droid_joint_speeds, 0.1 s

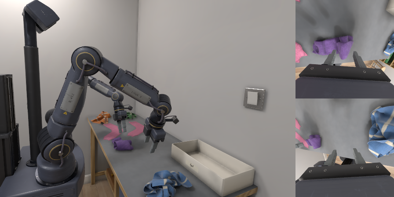R joints -14 20 -34 97 16 68 -25, 437 -256 911, 0 42 -91, 0 -91 -42, 53. L joints 34 33 56 111 -34 50 45, 424 98 865, 5 -39 -92, 12 -91 39, 55. Torso joints 409. Base. Camera 94 -906 1231, 44 89 -14, 90 -44 4

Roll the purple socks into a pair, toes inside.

[0.00, 0.00, 0.00, 0.00, 0.00, 0.00, 0.00, 0.52, -0.74, 0.06, -0.36, -0.16, -0.36, 0.43, 0.51, 0.50, 0.000, 0.000, 0.000, 0.00]
